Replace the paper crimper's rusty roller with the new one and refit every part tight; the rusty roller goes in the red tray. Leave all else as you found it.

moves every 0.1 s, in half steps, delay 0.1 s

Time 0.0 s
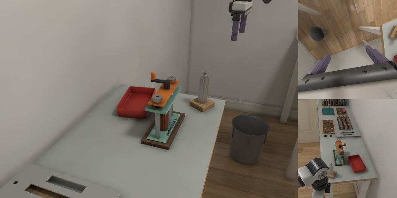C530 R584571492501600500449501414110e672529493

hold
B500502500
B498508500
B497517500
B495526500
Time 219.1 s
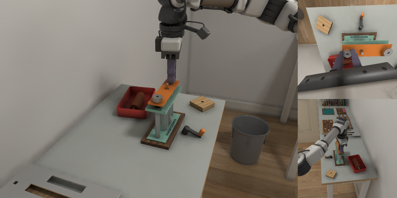C530 R514580416501600501463501407023e595536455

R500500500500618500500
R500500500500618500500
R500500500500618500500
R498500499500618500500
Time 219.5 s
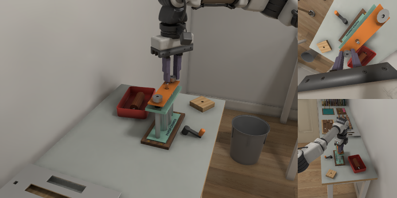C530 R515580416501600500406501467023e596531454

R500500500500618500500e505486496
R500500500500616500500e503496500
R499500502500616500500e502502501
R499500502500618500500e499504502
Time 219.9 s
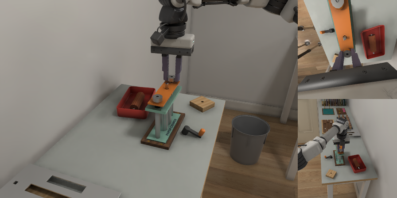C530 R515580416500600500408500540023e597529454

R499500502500620500500
R499500502502618501500e499502502
R500500500502618501500
R499500502500618500500e501496498
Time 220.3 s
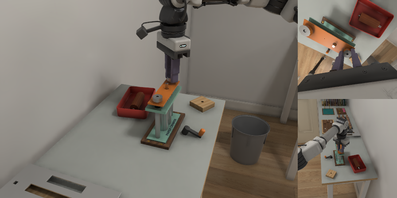C530 R515580416500600501481499598023e597528454

R499500502500618500500e500502500
R499500502500618500500e500500500
R500500503500618500500e499504502
R500500503502618501500e500502500
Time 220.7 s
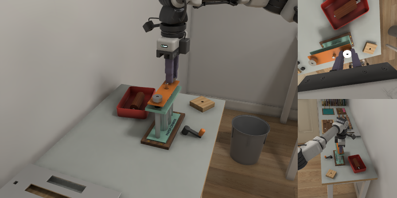C530 R514580416500600501553499585023e597528454

R500500503500618500500
R500500503500618500500e500500500
R500498503500618500500e499502502
R500498503500618500500e499504502
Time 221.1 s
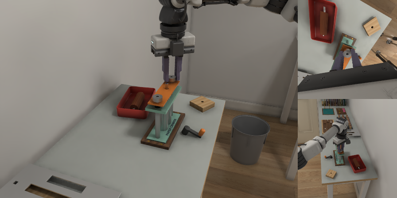C530 R514580416500600501599500515023e597528453

R502498504500618500500e500500500
R502498504500612500510
R502498504500572500500
R502498504500528500500
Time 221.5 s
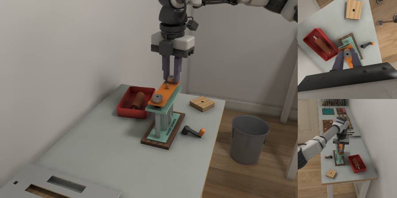C530 R514580416500600501579501439023e597527453

hold
R500500500500492500500
R500500500501452498500
R500502500501410498500e491530509
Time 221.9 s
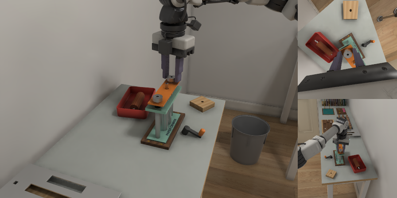C530 R515580417500600501579501439033e598526453

R498502499500388500500
R500502500500384500500
R500500500500384500500
R500500500500384500500
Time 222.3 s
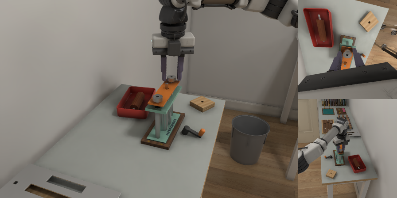C530 R515580417500600501597499525033e596534455

R498500499500384500500
R501502498500384500500
R500500500500384500500
R500500500500384500500e502502501
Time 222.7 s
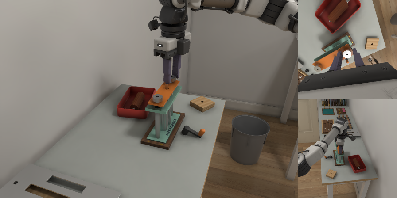C530 R515580417500600501545499589033e595538456

R498500499500384500500
R500500500500384500500
R500500500500384500500e494514501
R498500499500384500500e500490497
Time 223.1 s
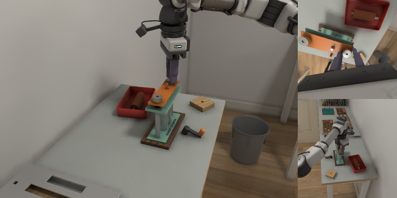C530 R514580417500600501473499596033e595539456

R500500497500384500500
R500500500500384500500
R500502500500384500500e503494500
R500500500500384500500e504486498
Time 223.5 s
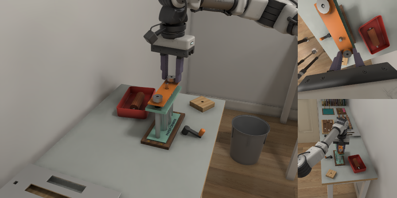C530 R514581416500600500410500543033e594540456

R501498498500384500500
R500500500500384500500e496506499
R498502499500384500500e501492498
R500500500500386500500
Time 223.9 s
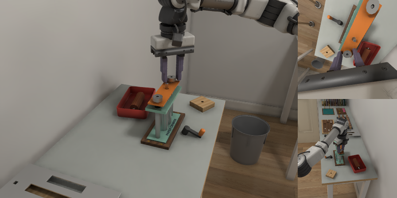C530 R514581416500600501408500461033e594539456

R500498500500384500500
R500500500500384500500e501492498
R500500500501384498500
R500500500501392498467
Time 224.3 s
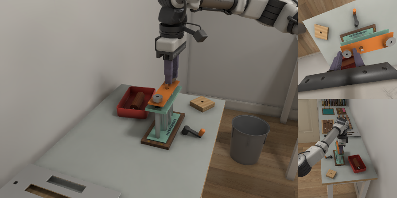C530 R514581416500600501468501405033e594539456

R500502500500432500500
R500500500500474500500
hold
hold
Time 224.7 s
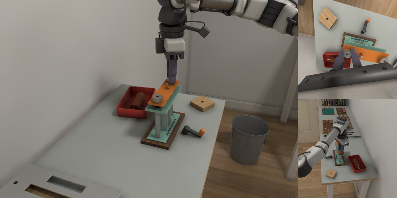C530 R514581416501600501509501400023e594540456

hold
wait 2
R500498500500546500500e504484498
R500498500500594500500
R500498500500614500500
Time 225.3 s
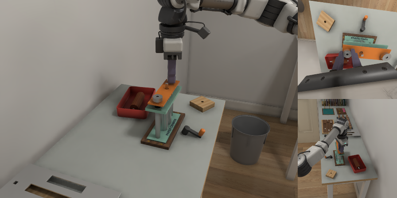C530 R514581416501600501486501401023e594539456

R500498500500616500500
R498498499500616500500
R498498499500616500500
R498498499500616500500
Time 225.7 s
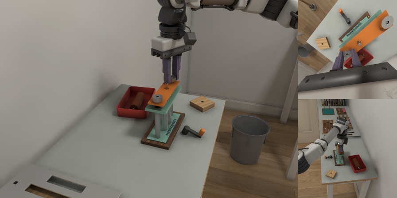C530 R514581416501600500411501454023e596532454

R500498500500616500500
R500498500500616500500e507486497
R500498500502616501500e503496500
R500498500500616500500
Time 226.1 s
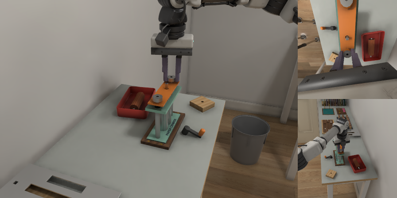C530 R514581416500600500407500536023e597529454

R500498500500616500500e502502501
R500498500502616501500
R500498500500616500500e499504502
R500498500500616500500e499504502
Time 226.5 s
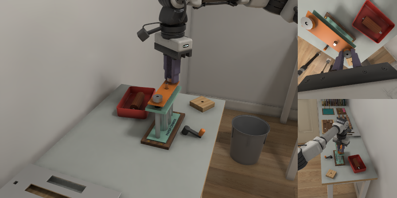C530 R514581416500600501455500589023e597528454

R499498502502616501500
R499498502502616501500e500502500
R499496502500616500500
R499496502500616500500e501492498
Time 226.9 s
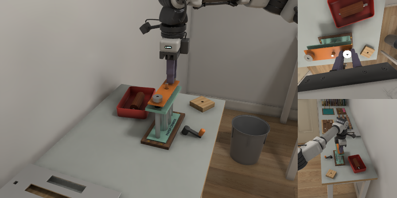C530 R514581416500600501537499593023e597529454

R500496503502616501500e497502500
R500496503502616501500
R500496503500616500500e501498498
R500496503500618500500e500500500
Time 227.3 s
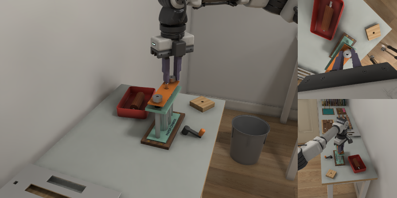C530 R514581416500600501597500524023e597528453

R500496503500618500500
R500494503500616500500
R500494503500608500510e507472490
R500494503500570500500
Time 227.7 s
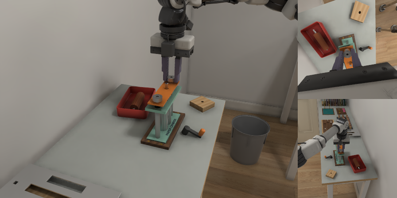C530 R514581416500600501584500445023e598525452

hold
hold
R500494503500500500500
hold
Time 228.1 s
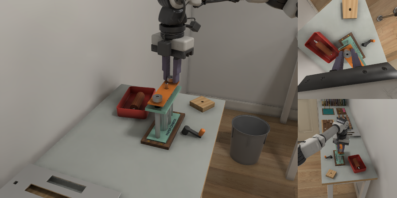C530 R514581416500600501576500435023e598524452

hold
hold
R502502501500492500500
R502502501500454500500
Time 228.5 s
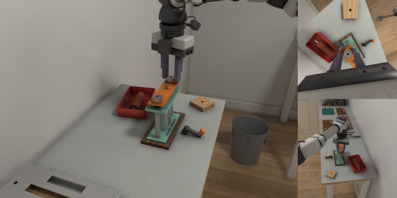C530 R514580417500600501577500436033e598524452

R500500500500410500500
R498500499500388500500
R500502500500384500500
R501502498500384500500
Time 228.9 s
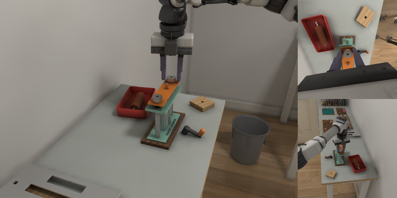C530 R514580417500600501600500505033e597529454

R500500500502384501500
R500500500502384501500
R500502500501384498500e491532506
R498500499500384500500
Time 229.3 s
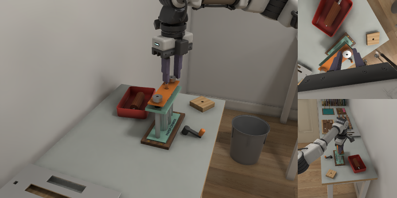C530 R514580417500600501563499578033e596535455

R500500500500384500500
R500500500500384500500
R501502498500384500500e497504500
R498500499500384500500e501492498
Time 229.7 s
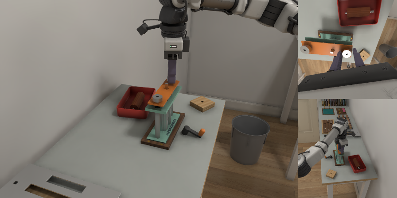C530 R514580417500600501493499600033e595539456

R500498500500384500500
R500500500500384500500
R498502499500384500500e501492498
R500500500500384500500
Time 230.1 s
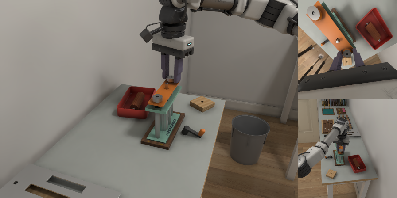C530 R514581416500600500415500552033e594539456

R500498500500386500500
R500500500500384500500e498498499
R500502500500384500500e501490498
R501500498500384500500
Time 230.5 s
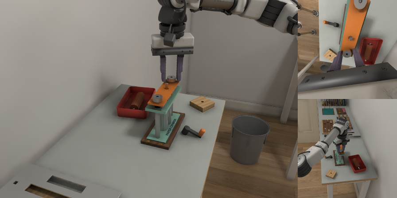C530 R514580416500600500404500471033e594538456

R501500498500384500500e496506499
R498500499500384500500e500490497
R500500500500384500500
R500500500500384500500
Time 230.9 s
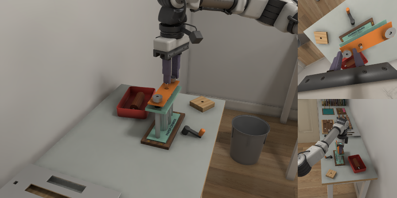C530 R514580416500600501449501414033e594538456

R500500500500392500467
R500500500500432500500
R500500500500474500500
R500500500
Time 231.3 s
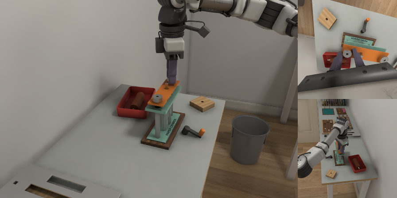C530 R514580416501600501508501400026e593541456

hold
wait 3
R500500500500546500500
R500500500500594500500
R500500500500614500500
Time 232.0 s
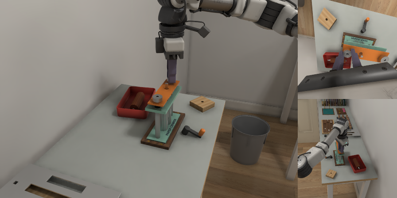C530 R514580416501600501497501400023e593541456

R500500500500616500500
R500500500500616500500
R500500500500616500500
R500500500500616500500e507468493
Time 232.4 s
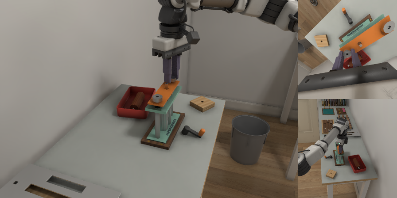C530 R514581416500600500417500444023e595535455

R498500499500616500500
R498500499500616500500
R498500499500616500500
R500500500500616500500e501494498
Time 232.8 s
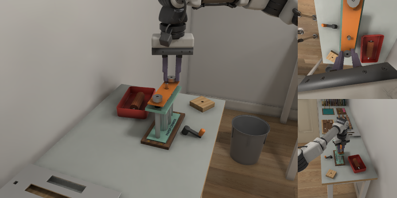C530 R514581417500600500403500525023e597528454

R500500500500616500500
R499500502500616500500e499508502
R499500502500616500500e499508502
R499500502500616500500
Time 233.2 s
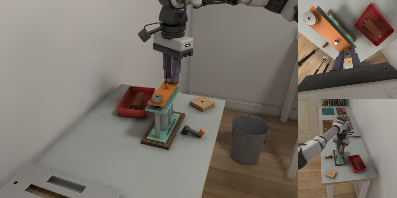C530 R514581416500600501446499584023e597528454

R499500502500616500500e500498500
R499500502502616501500e499504502
R499500502500616500500e500498500
R499500502500616500500e500502500
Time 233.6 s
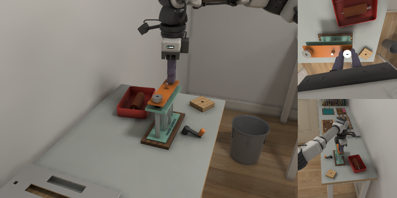C530 R514581416500600501526499596023e597529454

R500498503502616501500
R500498503502616501500e502502501
R500498503500616500500e499504502
R500498503500616500500e501494498
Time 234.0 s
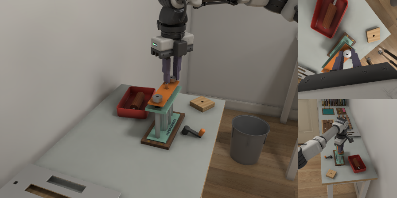C530 R514581416500600501594499535023e597529454

R500498503500618500500e499504502
R500498503500618500500
R500498503500608500510
R500498503500570500500
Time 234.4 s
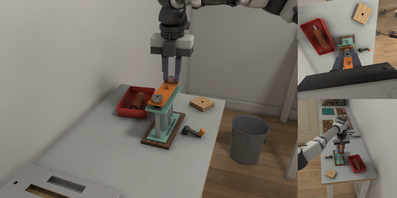C530 R514581416501600501592500462023e597528453

hold
hold
hold
hold
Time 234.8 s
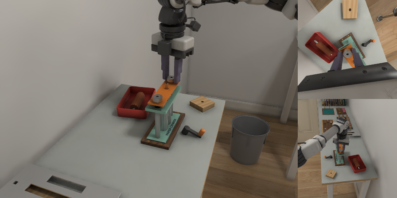C530 R514581417501600501576500435033e597526453

R500500500500492500500
R500500500500454500500e495520507
R500500500500410500500
R500502500500388500500
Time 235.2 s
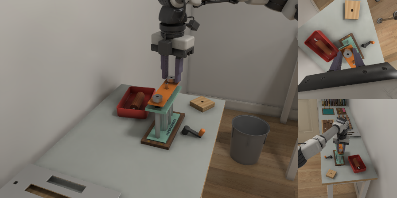C530 R514580417500600501589500454033e597529454

R500502500502384501500
R500500500500384500500
R500500500500384500500
R500502500500384500500
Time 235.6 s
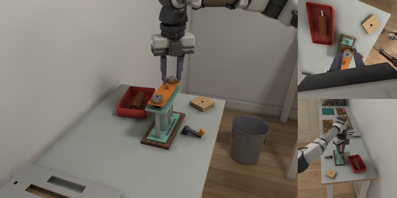C530 R514581417500600501597500526033e596533455

R500502500500384500500
R500500500500384500500
R498500499500384500500
R501500498500384500500e498500499
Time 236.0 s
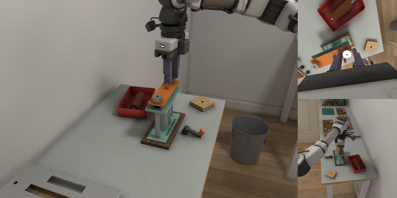C530 R514581417500600501544500590033e595538456

R498500499500384500500
R500500500502384501500
R500500500500384500500e500498500
R500500500500386500500e504484498
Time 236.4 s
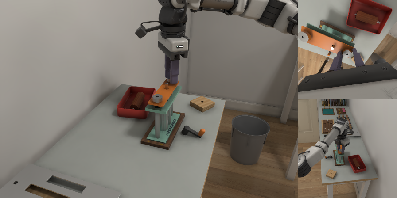C530 R514581416500600501462499593033e594540456

R500500500500386500500
R500500500500384500500
R500500500500384500500e498498499
R500500500500384500500e501490498
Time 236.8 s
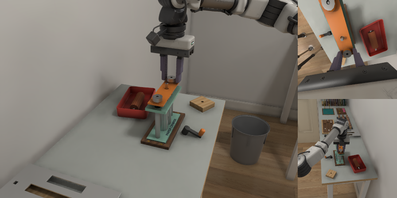C530 R514581416500600500403500523033e594539456

R501500498500384500500
R498500499500384500500e496506499
R498500499500384500500e500492497
R500500500500384500500
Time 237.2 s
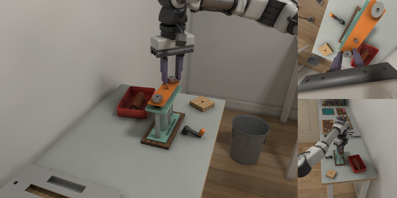C530 R514581416500600500412500452033e594539456

R502500501500384500500
R500502500501384498500
R500500500501392498467
R500500500500430500500
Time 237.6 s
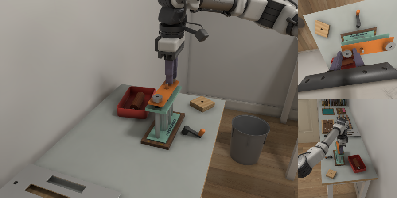C530 R514581416501600501488501401033e593542456

R500500500
hold
hold
hold
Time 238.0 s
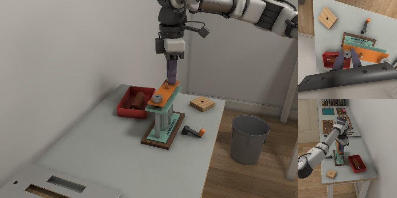C530 R514581416500600501509501400023e593542456

hold
hold
R500500500500546500500e511458495
R500500500500594500500
R500500500500614500500
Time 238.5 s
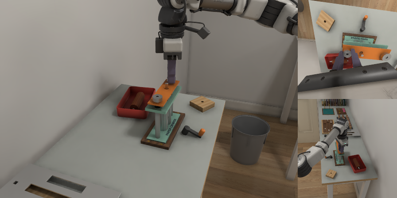C530 R514581416500600501487501401023e594539456

R500500500500614500500
R500500500500616500500
R498500499500616500500e503484495
R498500499500616500500
